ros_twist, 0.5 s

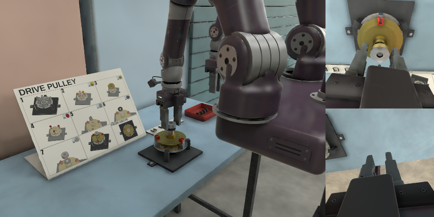R 373 -204 1036, 0 1 -100, 1 -100 -1, 25. L 387 47 963, 0 0 -100, 14 99 0, 47. Base. Camera -162 676 1344, 64 -68 -36, -73 -68 0

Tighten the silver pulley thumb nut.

right_twist: {linear: {x: 0.000, y: 0.000, z: 0.000}, angular: {x: 0.00, y: 0.00, z: 0.00}}
right_gripper: {position: 0.025}
left_twist: {linear: {x: 0.000, y: -0.001, z: 0.000}, angular: {x: 0.00, y: 0.00, z: 1.75}}
left_gripper: {position: 0.047}
cmd_vel: {linear: {x: 0.000, y: 0.000}, angular: {z: 0.000}}
